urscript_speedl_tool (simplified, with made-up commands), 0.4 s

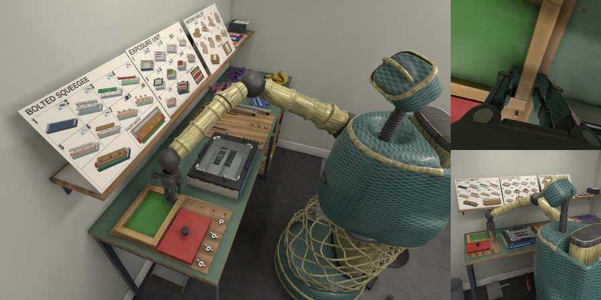R -219 899 677, -5 100 2, 34 0 94, 39. Camera 937, 1 68 74, 100 -2 0

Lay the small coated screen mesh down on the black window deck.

speedl(in_tool([0.001, 0.000, 0.001, 0.00, 0.00, 0.00]), a=5)
rq_move(254)
